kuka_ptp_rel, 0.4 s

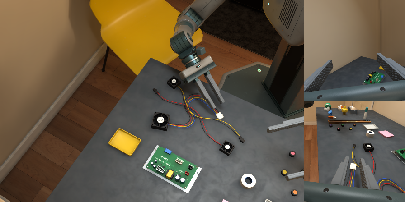R joints 39 7 -45 108 -103 75 -33, 463 195 62, -19 86 -47, 98 22 0, 30. L joints -33 51 68 139 -103 45 9, 457 516 306, 99 -16 -7, -15 -99 4, 128. Torso joints 623. Camera 883 756 1248, -15 -48 -86, -93 36 -4

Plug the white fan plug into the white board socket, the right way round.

R: PTP_REL {A1 -2.25, A2 -0.39, A3 -1.63, A4 -1.92, A5 -1.93, A6 -2.21, A7 -2.48}
